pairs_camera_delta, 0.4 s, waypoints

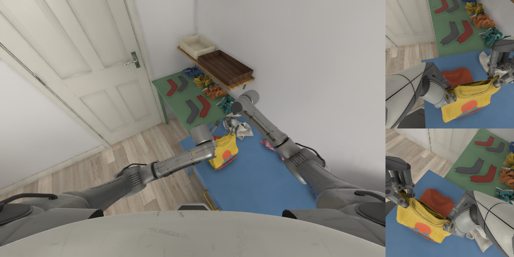R 227 25 773, 13 92 37, -50 -26 82, 0, tips 16 38 135, 18 58 136, 7 48 69, -11 46 61. L 122 91 738, 65 52 56, 50 26 -82, 0, tips 17 -40 135, 18 -58 136, 7 -49 69, -11 -47 61. Base. Head 0 54. Camera 1619, 0 -58 -81

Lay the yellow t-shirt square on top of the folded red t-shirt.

R: position x=-13 y=-3 z=+30 rotation rx=-2.2 ry=+1.3 rz=-2.0 grip=+1 thumb thumb_x=+1 thumb_y=+10 thumb_z=-3 index index_x=+1 index_y=-9 index_z=-3 middle middle_x=+0 middle_y=+0 middle_z=+0 ring ring_x=+0 ring_y=+0 ring_z=+0 | L: position x=-12 y=-3 z=+29 rotation rx=-2.2 ry=+0.8 rz=-1.8 thumb thumb_x=+1 thumb_y=-10 thumb_z=-3 index index_x=+2 index_y=+9 index_z=-3 ring ring_x=+0 ring_y=+0 ring_z=+0 | base forward=+0 left=+0 turn_left=+0.0
